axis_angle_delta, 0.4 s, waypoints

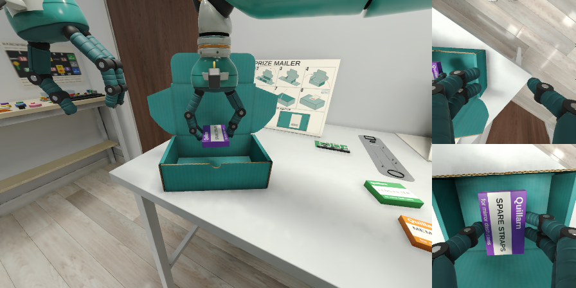R 531 -19 115, 0 0 -100, 0 100 0, 50, tips 0 -34 145, 12 34 147, -12 34 147. L 477 190 196, -1 -17 -99, 3 99 -17, 62, tips 0 40 146, 12 -39 146, -12 -39 146. Base. Head -3 27. Camera 200 -5 251, 89 -5 -45, -5 -100 0

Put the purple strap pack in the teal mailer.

right position: 0.2 0.0 -2.4; rotation: 0.53 -0.32 0.79 0.7; gripper: 3.6; thumb: 0.0 1.1 -0.2; index: 0.0 -0.9 -0.1; middle: 0.0 -0.8 -0.1
left position: 0.0 0.0 0.0; gripper: 6.2; index: 0.0 0.0 0.0; middle: 0.0 0.0 0.0
base: 0.0 0.0 0.0
